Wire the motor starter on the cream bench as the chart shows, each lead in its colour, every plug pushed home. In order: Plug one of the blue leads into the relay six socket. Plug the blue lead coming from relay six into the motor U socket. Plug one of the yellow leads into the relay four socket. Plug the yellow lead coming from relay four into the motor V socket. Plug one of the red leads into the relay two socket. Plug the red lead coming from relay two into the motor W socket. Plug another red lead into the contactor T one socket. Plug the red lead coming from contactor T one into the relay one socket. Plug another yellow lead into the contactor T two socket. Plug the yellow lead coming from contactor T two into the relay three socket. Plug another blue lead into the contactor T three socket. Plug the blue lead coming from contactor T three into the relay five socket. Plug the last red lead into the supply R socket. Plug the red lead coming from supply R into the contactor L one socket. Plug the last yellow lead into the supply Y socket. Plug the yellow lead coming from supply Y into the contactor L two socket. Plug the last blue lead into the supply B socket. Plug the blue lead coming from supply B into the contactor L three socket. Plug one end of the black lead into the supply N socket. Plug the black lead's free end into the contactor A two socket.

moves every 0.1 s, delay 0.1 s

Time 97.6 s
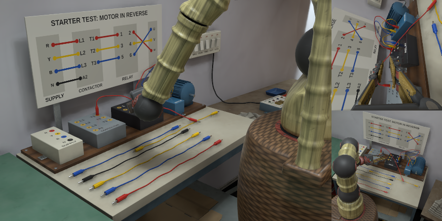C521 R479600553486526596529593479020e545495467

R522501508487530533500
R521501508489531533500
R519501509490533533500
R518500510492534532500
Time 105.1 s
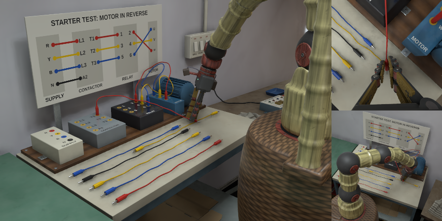C521 R530628583471596498495500600011e576496506

R499469498501501500500
R493455496505504497500
R484452490510506494500
R471459486517502493500
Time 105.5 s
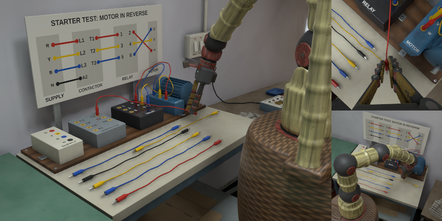C521 R529618583472596502497497600011e576489500

R463473482521495493500
R463485481523487496500
R467489483524482501500
R470492483525485509500
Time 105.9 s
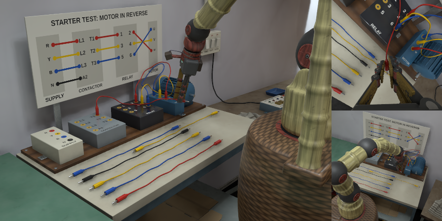C521 R515605576480594528490469595011e574480483

R470493483525491516500
R470495483522499521500
R469495485517505525500
R470495488509511527500
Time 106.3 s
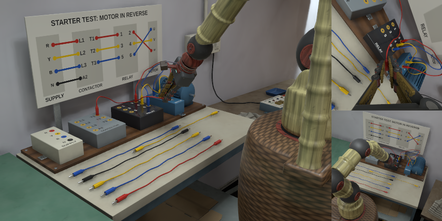C521 R502602569458573554488436576011e575477474

R472494491502515529500
R474494494498517530500
R475495495497518530500
R474495497496518529500
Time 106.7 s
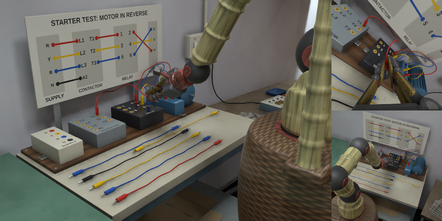C521 R489601565447549569529435570011e568480476

R472495498496517529500
R470495502497516529500
R470496506498516529500
R470497514499516528500
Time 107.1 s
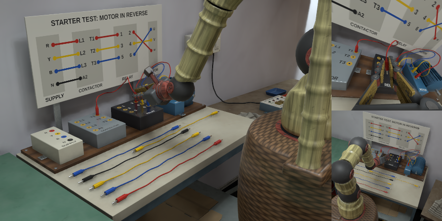C521 R476599565449531580569459560011e556489477

R472498521500515527500
R475500526501511524500
R479503527501507520500
R485506523501504512500
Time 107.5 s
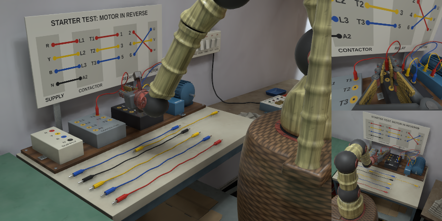C521 R463599573458512590590491543011e543503480

R490508517501501505500
R496510509500500501500
R500510504
R502506501
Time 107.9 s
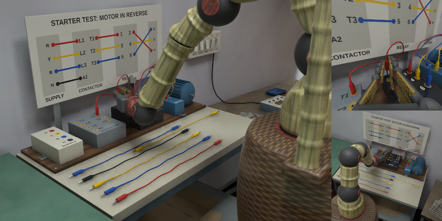C521 R458603580460506592592501540011e538513484

hold
Re479490513
R502499500
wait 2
R502498501
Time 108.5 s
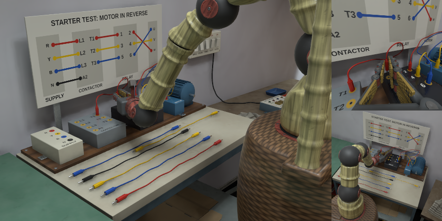C521 R458605580460507592592501540011e537514485

hold
R502498501
hold
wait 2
R503500500
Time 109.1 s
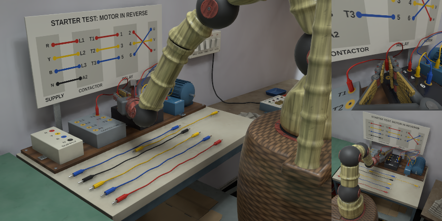C521 R458605580460507592592501540011e537514485

R505502500
R504504501
R502505501
R501506500
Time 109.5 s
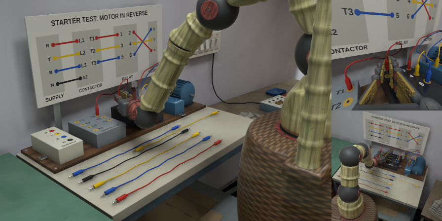C521 R459607581460507592592501540011e537515485

R501505499
R502504499
R502503500
hold
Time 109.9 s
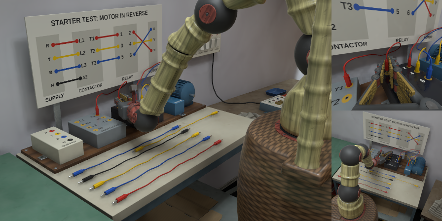C521 R459610581460507592592501540011e536518486

hold
hold
R502503500
R502505500
R502507499
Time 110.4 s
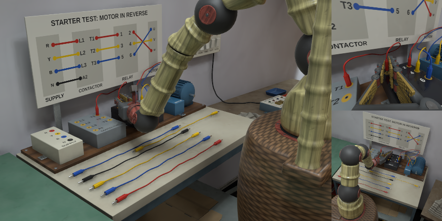C521 R459610581460506592592501540011e536518486

R503506499499500500500
R503507499498500499500
R504509498
R504511498497500498500
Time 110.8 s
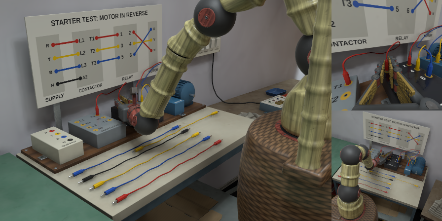C521 R459611581460506592592501540011e535520486

R505512498
R505513497496499498500
R505512497
hold
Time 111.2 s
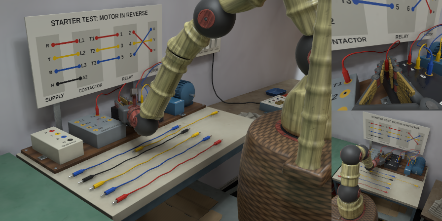C521 R459613580460506591592501540011e535521487

R505512497496500498500
hold
hold
R504506498498500499500
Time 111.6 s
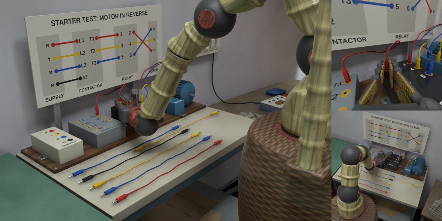C521 R459613580460506591592501540011e535521487

R503501499499500499510
R502499499499500499508
hold
hold
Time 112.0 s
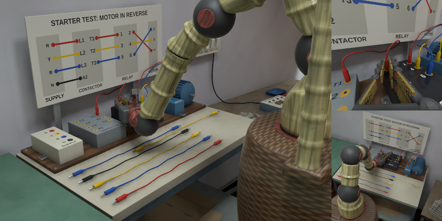C521 R459613580460507591592501540013e535520486

R503498500
hold
hold
hold
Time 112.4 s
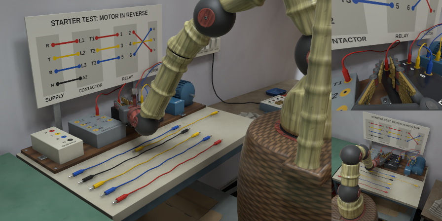C521 R459613580460507591592501540019e536520486

R506495489
R511490477500500499500
R515482468502498492500
R514477467505495483500
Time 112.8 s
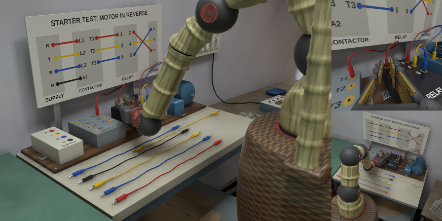C521 R462611574460508591591499540019e537517484

R511477472509491471500
R507480479513488462500
R504484483515486459500
R504488483516485459500
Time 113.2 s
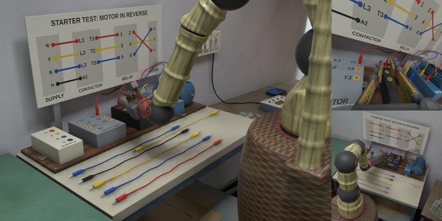C521 R465602562452515587574454549019e543502478

R504491482517484460500
R506494481518482460500
R506496482520481461500
R507498483520480462500
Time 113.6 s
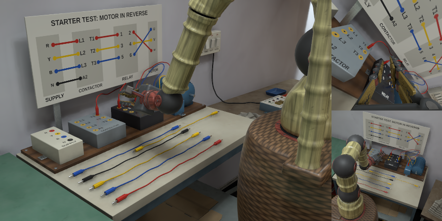C521 R467600555444526579522413544019e548490476

R507500484521480462500
R508500484522479463500
R509502484522478464500
R509501485522477466500
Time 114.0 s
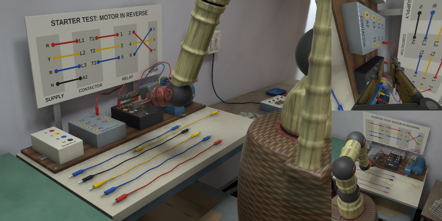C521 R470600547438535570462408512019e551482476

R510501487522477466500
R511502488523476467500
R510501488523475468500
R510501488523474468500
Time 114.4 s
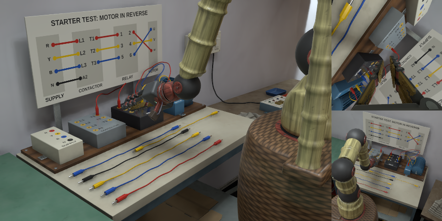C521 R473602542435545561427441466019e554476476

R510500489523474469500
R510499490523473470500
R509499490522471470500
R508498491519471469500
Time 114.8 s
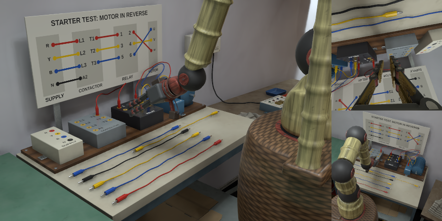C521 R477602537436556553433494426019e557470475

R508498491511472468500
R507497489501475465500
R506496489490481465500
R503496487483487466500
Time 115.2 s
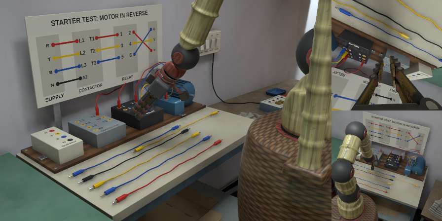C521 R480602532450579536473526407019e560461474

R504499488485485469500
R503503487488475474500
R504508488491467480500
R503513489494460486500
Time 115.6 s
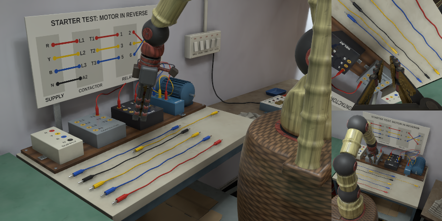C521 R481603527482598509511512401019e553457479

R502519492496457491500
R500524496497457494500
R499527500497466496500
R500529501498481498500
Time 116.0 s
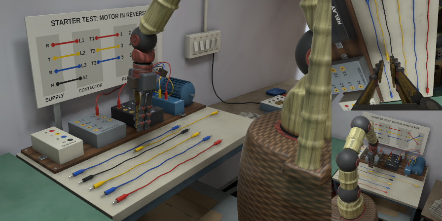C521 R481612524494600497567501425019e544463485

R501527500
R502521499
R502513499
hold
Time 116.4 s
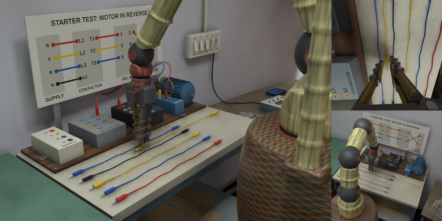C521 R481624525496600495574499433019e538471490

hold
hold
hold
R501502501e499507501
R501505501
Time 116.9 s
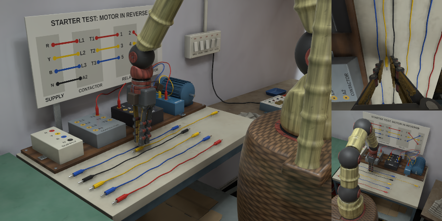C521 R481624525496600495574500432019e537472490

R502508500
R501507501
R502509500
R502507500
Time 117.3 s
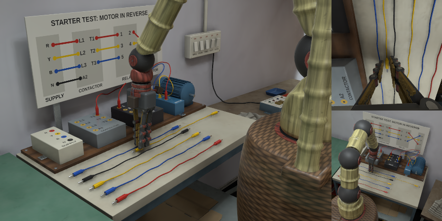C521 R481628525496600495574500432019e536475491

R502504500500500501500
R501502500
hold
hold
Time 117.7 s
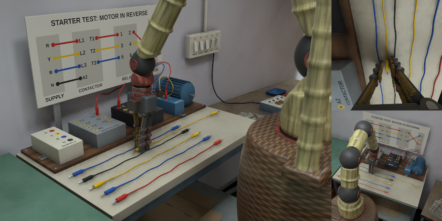C521 R481630525495600495574500432019e536477492

hold
R501500500500500500481
hold
hold
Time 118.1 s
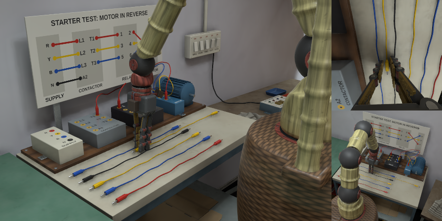C521 R481630525496600495574500432019e535477492

hold
hold
R501500500
hold
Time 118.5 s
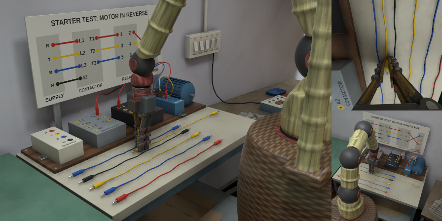C521 R481631525495600495573500432011e535477492

hold
hold
hold
R502486500
R501472500501499499500
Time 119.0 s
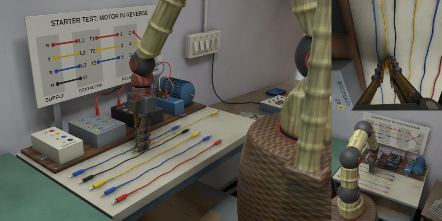C521 R481631525495600495573500432011e535477492

R499461500503493492500
R497459500506486484500
R492463504510481480500
R489470507513478480500
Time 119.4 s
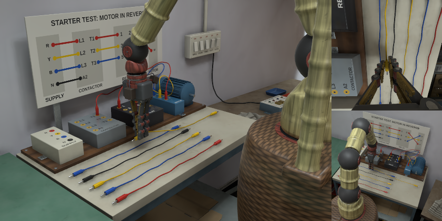C521 R480617525506600499580495440011e536470487

R488476508515475482500
R488479508516473485500
R489482509518474488500
R488484510521475490500
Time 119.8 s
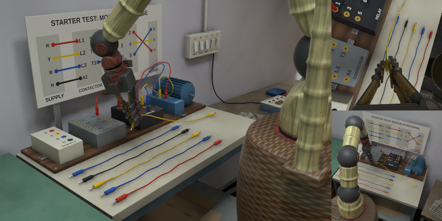C521 R475607528527593525593481468011e528471479

R487487510523475493500
R486489510525475496500
R487490510526475500500
R487491511526476503500
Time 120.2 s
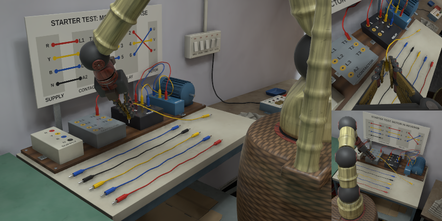C521 R469602532522576561597476496011e525473470

R487492512525477506500
R486494513525477509500
R485496515524477513500
R484497517522478516500
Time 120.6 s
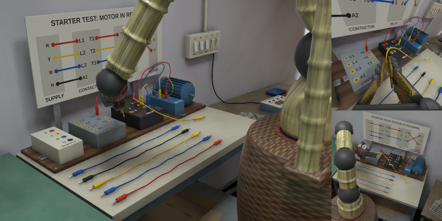C521 R464599538493549587596480520011e528478465

R481498521519478518500
R479500524515478518500
R480502524510476517500
R482504522506477513500
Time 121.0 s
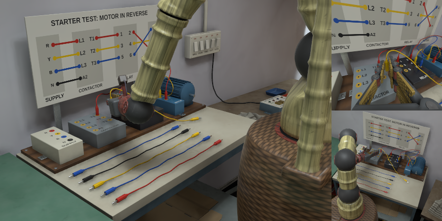C521 R455598547458518589589493544011e530492471

R486507517502484508500
R489509513501492504500
R494511507500497501500
R499512502
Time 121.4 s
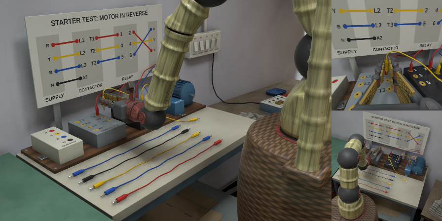C521 R448601555437507577578501563011e531501481

R502507500
hold
hold
hold
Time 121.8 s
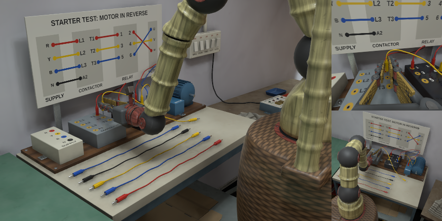C521 R448605555436507577577501564011e530504482

R501500499
R501501499
R501503500
R502505500
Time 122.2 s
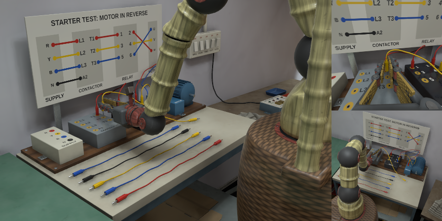C521 R448606555436507577577501564011e530505482

R502506500
R502505500
R501503500
R502503499
